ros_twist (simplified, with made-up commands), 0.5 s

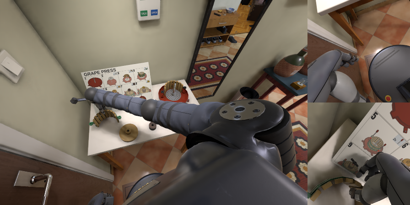R 650 -68 84, -21 9 -97, 89 -39 -23, 15, tips 15 25 124, 15 67 125, 7 44 74, -10 40 66, -21 39 60. L 180 130 58, -48 -8 -87, -87 13 47, 96, tips 15 12 123, 21 -106 124, 4 -106 125, -13 -107 122, -28 -104 102. Base. Head -39 53. Camera 107 -48 743, 47 -38 -80, -63 -78 0

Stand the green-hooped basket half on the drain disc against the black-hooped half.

right_twist: {linear: {x: 0.000, y: 0.001, z: -0.030}, angular: {x: 0.00, y: 0.00, z: 0.00}}
right_gripper: {position: 0.002}
right_thumb: {thumb_x: 0.000, thumb_y: 0.011, thumb_z: 0.000}
right_index: {index_x: 0.002, index_y: -0.015, index_z: 0.000}
right_middle: {middle_x: 0.000, middle_y: 0.000, middle_z: 0.000}
right_ring: {ring_x: 0.000, ring_y: 0.000, ring_z: 0.000}
right_little: {little_x: 0.000, little_y: 0.000, little_z: 0.000}
left_twist: {linear: {x: 0.000, y: 0.000, z: 0.000}, angular: {x: 0.00, y: 0.00, z: 0.00}}
left_gripper: {position: 0.096}
left_thumb: {thumb_x: 0.000, thumb_y: 0.000, thumb_z: 0.000}
left_index: {index_x: 0.000, index_y: 0.000, index_z: 0.000}
left_middle: {middle_x: 0.000, middle_y: 0.000, middle_z: 0.000}
left_ring: {ring_x: 0.000, ring_y: 0.000, ring_z: 0.000}
left_little: {little_x: 0.000, little_y: 0.000, little_z: 0.000}
cmd_vel: {linear: {x: 0.000, y: 0.000}, angular: {z: 0.000}}
head: {pan: 0.00, tilt: 0.00}
